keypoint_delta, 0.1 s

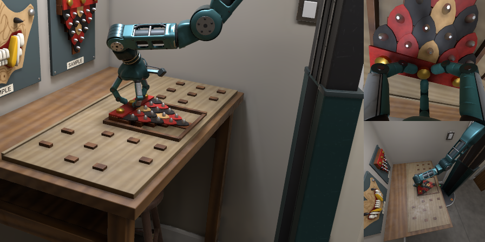R -123 555 1407, 0 100 -1, -59 -1 -81, 32, tips 0 -24 137, 21 12 136, -21 12 137. Base. Camera 601, 3 39 92, 100 -7 0

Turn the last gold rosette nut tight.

R502500499476500516521501488i499499500m500500500
